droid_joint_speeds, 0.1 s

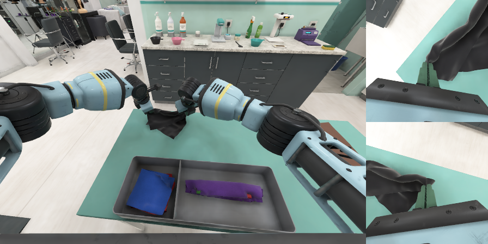R joints 102 4 -86 54 -121 70 31, 688 -23 893, 42 1 -91, 37 -92 16, 2. L joints 115 21 -112 61 87 -52 -21, 710 173 891, 40 -6 -91, -84 -42 -35, 2. Torso joints 435. Base. Head 0 46. Camera 179 0 1347, 70 0 -72, 0 -100 0

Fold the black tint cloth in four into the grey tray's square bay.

[0.00, 0.00, 0.00, 0.00, 0.00, 0.00, 0.00, 0.97, -0.01, -0.01, 0.01, -0.02, 0.01, -0.01, -0.02, 0.92, 0.000, 0.000, 0.000, 0.00, 0.00, 0.00]
